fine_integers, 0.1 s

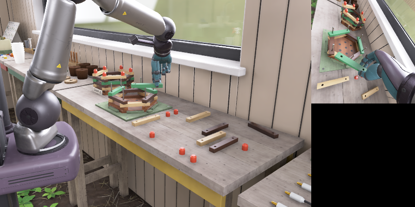R 487 190 140, -3 -2 -100, 32 95 -3, 15, tips 15 35 125, 22 65 125, 3 65 125, -10 40 66, -22 39 60. Base. Camera 91 -819 422, 34 88 -32, 93 -36 -1
48671,19031,14005,-5044,-30749,356,1527,1477,3476,12541,2249,6483,12544,332,6524,12538,-1003,3984,6626,-2156,3923,5968,0,0,0

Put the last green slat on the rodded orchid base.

46161,23585,14976,-3362,-30897,357,37,1491,4880,12093,2156,5817,12353,371,5940,12355,-1010,4038,6630,-2135,3928,5965,-7,-2,0
